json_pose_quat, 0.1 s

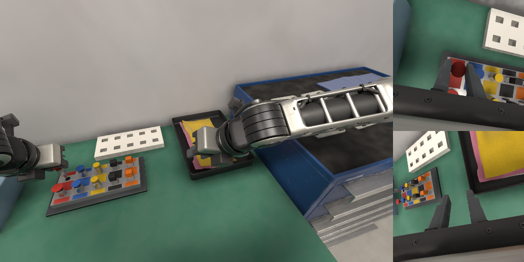R 411 -139 130, 56 32 -76, -5 -91 -42, 29. L 539 216 85, 54 -3 -84, -6 -100 0, 25. Base. Head -20 40. Camera 120 -29 465, 72 -26 -64, -34 -94 0
{"right": {"position": [0.411, -0.139, 0.130], "rotation": [0.199, -0.935, 0.087, -0.281], "gripper": 0.029}, "left": {"position": [0.539, 0.216, 0.085], "rotation": [0.008, 0.958, -0.027, 0.284], "gripper": 0.025}, "base": [0.000, 0.000, 0.000], "head": [-0.350, 0.698]}

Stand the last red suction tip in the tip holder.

{"left": {"position": [0.538, 0.215, 0.083], "gripper": 0.000}}
